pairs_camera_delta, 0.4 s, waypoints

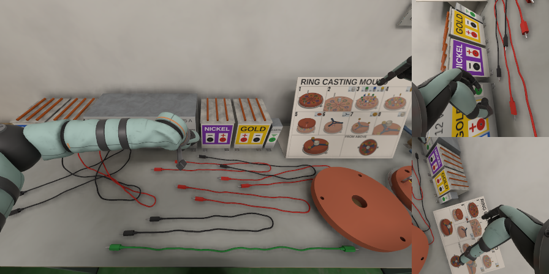R 409 -91 318, 27 59 76, -36 -67 65, 61, tips 13 -11 103, 13 89 104, 5 37 63. L -69 36 562, -34 45 83, -74 42 -53, 15, tips 14 -20 91, 15 -58 92, 5 -36 63. Base. Head 0 34. Camera 508, 0 -70 -72

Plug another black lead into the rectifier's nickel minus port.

R: position x=+1 y=+0 z=+0 rotation rx=+0.0 ry=-0.1 rz=+0.0 grip=-1 thumb thumb_x=+0 thumb_y=+0 thumb_z=+0 index index_x=+0 index_y=+0 index_z=+0 middle middle_x=+0 middle_y=+0 middle_z=+1 | L: position x=+57 y=+12 z=+29 rotation rx=+5.7 ry=-18.7 rz=-19.2 grip=-1 thumb thumb_x=+0 thumb_y=+0 thumb_z=+0 index index_x=+0 index_y=+0 index_z=+0 middle middle_x=+0 middle_y=+0 middle_z=+0 | base forward=+0 left=+0 turn_left=+0.0
